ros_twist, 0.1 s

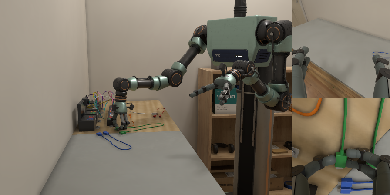R 634 -277 805, 10 1 -99, -7 100 1, 16, tips 0 -18 129, 12 16 130, -12 15 131. L 532 236 1035, 91 0 -41, 0 -100 0, 126, tips 0 75 145, 12 -74 147, -12 -74 147. Base. Camera 1351 1014 1228, -56 -81 -17, -82 57 -1

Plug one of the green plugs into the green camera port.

right_twist: {linear: {x: 0.001, y: 0.002, z: 0.015}, angular: {x: 0.00, y: 0.00, z: 0.00}}
right_gripper: {position: 0.002}
right_thumb: {thumb_x: 0.000, thumb_y: 0.000, thumb_z: 0.000}
right_index: {index_x: 0.000, index_y: 0.000, index_z: 0.000}
right_middle: {middle_x: 0.000, middle_y: 0.000, middle_z: 0.000}
left_twist: {linear: {x: 0.000, y: 0.000, z: 0.000}, angular: {x: 0.00, y: 0.00, z: 0.00}}
left_gripper: {position: 0.126}
left_thumb: {thumb_x: 0.000, thumb_y: 0.000, thumb_z: 0.000}
left_index: {index_x: 0.000, index_y: 0.000, index_z: 0.000}
left_middle: {middle_x: 0.000, middle_y: 0.000, middle_z: 0.000}
cmd_vel: {linear: {x: 0.000, y: 0.000}, angular: {z: 0.00}}
